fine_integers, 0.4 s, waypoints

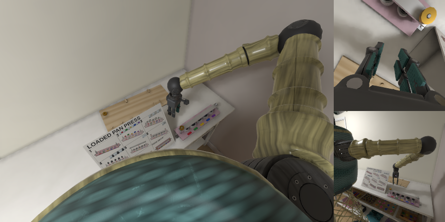R 593 -247 124, 0 0 -100, -56 83 0, 36. Base. Head -20 54. Camera 119 -26 856, 55 -20 -81, -34 -94 0
59251,-24691,12427,-9278,29980,-36,3639,0,0,0,-3513,9480

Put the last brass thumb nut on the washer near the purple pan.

66698,-18900,11427,-11429,29168,-128,3639,-9,2,-2,-3527,9471
